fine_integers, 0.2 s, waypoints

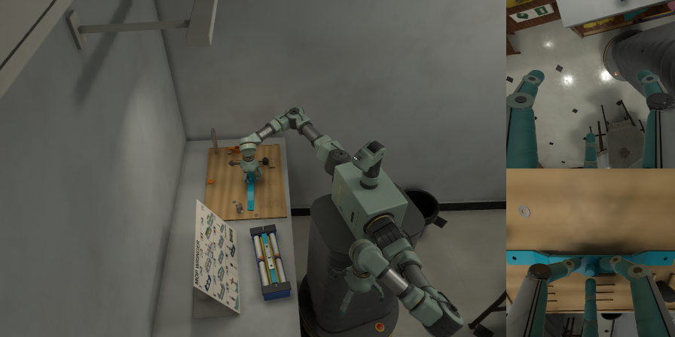R 367 -523 63, 1 0 -100, -75 -67 0, 33, tips 0 -25 147, 21 12 146, -22 12 146. L 253 359 329, 0 0 -100, 0 -100 0, 142, tips 0 82 147, 71 -41 147, -71 -41 147. Base. Camera 718 919 1624, -18 -68 -71, -95 30 -6
36664,-52271,6255,-28655,12824,-84,3346,0,-2491,14660,2116,1207,14645,-2161,1241,14642,25345,35868,32934,-31416,-1,30,14210,0,8200,14657,7108,-4104,14654,-7107,-4104,14654,0,0,0

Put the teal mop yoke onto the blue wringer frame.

36695,-52235,6174,-28648,12820,-104,2869,0,-2091,14661,1816,1007,14645,-1861,1041,14642,25352,35871,32932,-31423,-2,20,14210,0,8202,14656,7110,-4105,14652,-7109,-4105,14653,13,10,0
